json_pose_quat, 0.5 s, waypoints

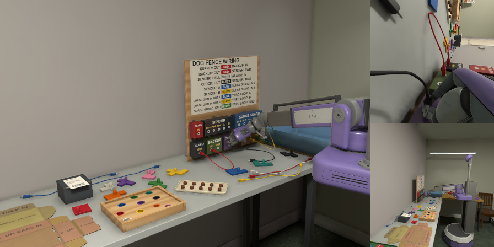R 768 -258 61, 74 -11 -66, 11 99 -3, 0, tips 19 41 122, 16 62 122, 7 33 70, -8 29 64, -17 31 57. Base. Camera -271 1321 626, 64 -73 -22, -75 -66 -3
{"arm": {"position": [0.768, -0.258, 0.061], "rotation": [0.410, 0.045, 0.910, -0.038], "gripper": 0.000, "thumb": [0.019, 0.041, 0.122], "index": [0.016, 0.062, 0.122], "middle": [0.007, 0.033, 0.070], "ring": [-0.008, 0.029, 0.064], "little": [-0.017, 0.031, 0.057]}, "base": [0.000, 0.000, 0.000]}

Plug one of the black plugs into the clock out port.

{"arm": {"position": [0.773, -0.260, 0.060], "rotation": [0.411, 0.042, 0.910, -0.038], "gripper": 0.001, "thumb": [0.019, 0.059, 0.114], "index": [0.019, 0.045, 0.117], "ring": [-0.008, 0.029, 0.062], "little": [-0.016, 0.031, 0.057]}}
